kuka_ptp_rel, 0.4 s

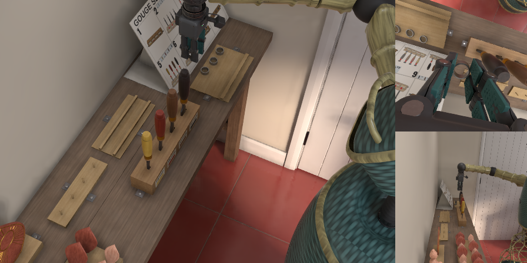R joints 96 42 92 97 95 96 -147, 782 -179 261, 0 0 -100, -37 93 0, 25. Torso joints 627. Base. Camera -61 630 1497, 41 -41 -81, -68 -74 3

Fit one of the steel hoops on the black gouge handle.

PTP_REL {A1 1.87, A2 -2.79, A3 0.30, A4 3.21, A5 2.25, A6 0.56, A7 6.22}
GRIP(0.0)
